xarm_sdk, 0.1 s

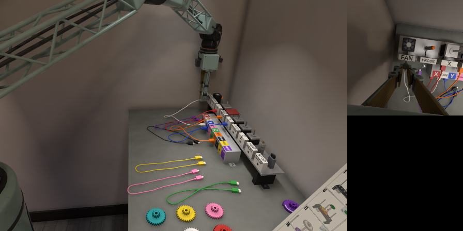R 1059 -88 109, 1 -2 -100, -72 -70 1, 15. Base. Camera -18 -588 573, 75 48 -45, 56 -82 8
arm.set_servo_cartesian([1059.0, -87.8, 109.1, 179.5, -1.0, -45.8])
arm.set_gripper_position(70)
base.move(0.0, 0.0, 0.0)

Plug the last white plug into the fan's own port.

arm.set_servo_cartesian([1060.1, -88.9, 108.3, 180.0, -1.0, -45.8])
arm.set_gripper_position(0)
